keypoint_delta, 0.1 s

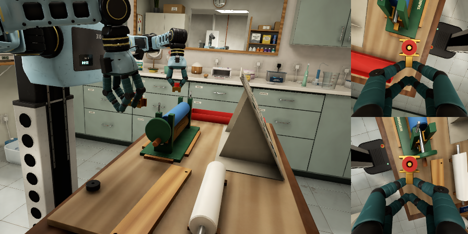R -118 145 585, 12 99 12, 87 -4 -49, 7, tips 19 -11 130, 19 12 131, -19 4 130, -19 -6 130. L 16 167 1072, 4 99 -17, -100 4 2, 7, tips 18 10 130, 19 -13 130, -19 -6 130, -19 4 130. Base. Camera 340, 2 28 96, 100 -6 0

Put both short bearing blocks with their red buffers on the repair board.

R461538480508501494494502498t500526485i500460469m500463469r500537469 L480535533508501502494502506t500475484i500539472m500537469r500462468
